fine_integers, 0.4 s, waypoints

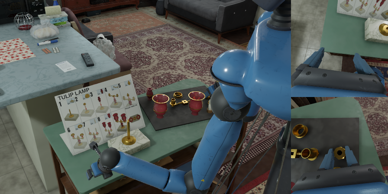R 438 -582 749, 56 -25 -79, -41 -91 0, 37. L 533 327 820, 51 -27 -82, -45 -89 2, 94. Base. Camera -124 999 1783, 46 -71 -54, -84 -55 0
43764,-58216,74931,27817,-5955,9628,3665,53272,32662,81969,27789,-6531,8747,9400,0,0,0

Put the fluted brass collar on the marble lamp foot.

43810,-57828,76950,27929,-5667,9690,10,53279,32662,81966,27791,-6531,8749,9400,2,-13,-2
